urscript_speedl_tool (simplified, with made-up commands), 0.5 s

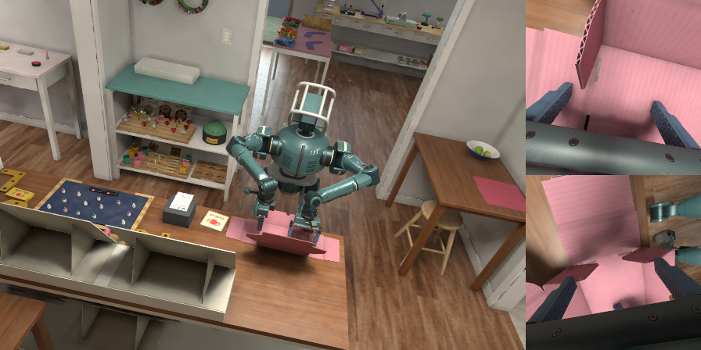R 173 1133 1210, 4 99 16, 14 -16 98, 109. L 369 1216 1176, -4 96 -28, -99 0 15, 110. Base. Camera 1233, 9 59 80, 99 -16 0

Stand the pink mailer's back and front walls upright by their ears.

right: speedl(in_tool([0.000, -0.006, 0.021, 0.10, 0.01, 0.01]), a=5)
right: rq_move(43)
left: speedl(in_tool([0.000, 0.000, 0.000, 0.00, 0.00, 0.00]), a=5)
left: rq_move(0)
set_base([0.000, 0.000, 0.000])
